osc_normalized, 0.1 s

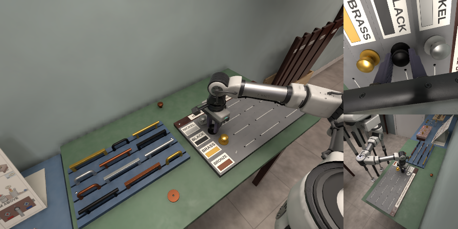R 634 -154 49, 0 0 -100, 100 2 0, 30. Base. Camera 310 203 613, 63 -32 -71, -53 -85 -8

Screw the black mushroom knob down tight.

[0.001, -0.006, 0.000, -0.003, -0.003, -0.334, 0.57, 0.000, 0.000, 0.000]
